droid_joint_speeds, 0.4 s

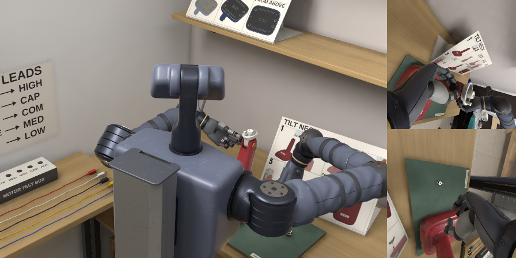R joints 89 34 -99 89 -69 76 10, 524 -80 145, 25 61 -75, -76 -36 -54, 10, tips 18 29 106, 18 65 108, 6 43 74, -10 40 66, -22 39 59. L joints 43 38 -32 85 102 -64 74, 594 114 247, -19 -98 1, -69 14 71, 17, tips 15 -31 123, 24 -63 125, 6 -63 125, -10 -40 63, -21 -39 57. Torso joints 655. Base. Camera -828 -550 1110, 75 46 -47, 54 -84 5

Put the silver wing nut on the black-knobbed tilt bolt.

[0.03, -0.25, -0.24, -0.21, -0.03, 0.39, 0.29, 0.90, 0.000, 0.000, 0.000, 0.000, 0.000, 0.000, 0.000, 0.000, 0.000, 0.000, 0.000, 0.000, 0.000, 0.000, 0.000, 0.00, 0.00, 0.00, 0.00, 0.00, 0.00, 0.00, 0.98, 0.000, 0.000, 0.000, 0.000, 0.000, 0.000, 0.000, 0.000, 0.000, 0.000, 0.000, -0.010, -0.001, 0.001, -0.004, 0.000, 0.000, 0.000, 0.000]
